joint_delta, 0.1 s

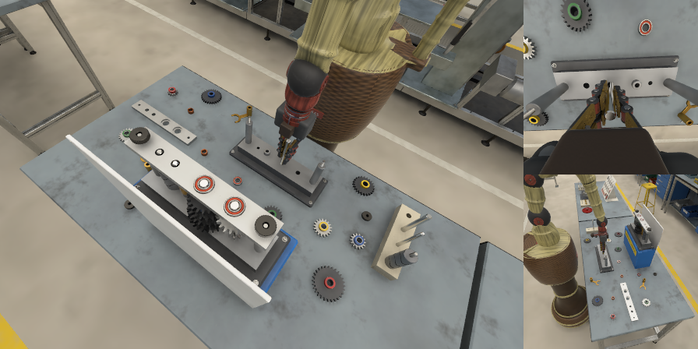R joints -2 11 48 107 -1 14 4, 428 14 97, 0 -1 -100, 0 -100 1, 13. Torso joints 416. Base. Camera 839 164 675, -46 -24 -86, -58 81 8

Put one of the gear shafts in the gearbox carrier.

R500505504497501491499487 B500500500
